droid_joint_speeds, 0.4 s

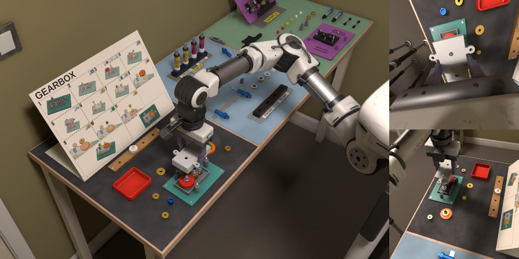R joints 8 109 -80 102 111 -95 -7, 575 345 117, 0 0 -100, 98 22 0, 55. Torso joints 513. Camera -7 815 952, 55 -45 -70, -64 -77 0

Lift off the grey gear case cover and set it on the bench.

[0.27, -0.15, -0.10, -0.13, -0.18, 0.02, -0.45, 0.60, 0.000]
